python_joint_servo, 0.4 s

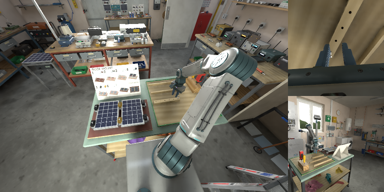R joints 54 39 36 106 -31 46 -122, 503 -222 107, -1 1 -100, 87 50 0, 26. Torso joints 610. Base. Camera 0 137 738, 64 -11 -76, -17 -99 0
arm.servo_j([0.940, 0.689, 0.632, 1.845, -0.539, 0.803, -2.121])
arm.gripper.move(0.026)
torso.move(0.610)
base.move(0.000, 0.000, 0.000)

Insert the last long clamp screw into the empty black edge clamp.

arm.servo_j([0.983, 0.743, 0.612, 1.755, -0.554, 0.837, -2.202])
arm.gripper.move(0.030)
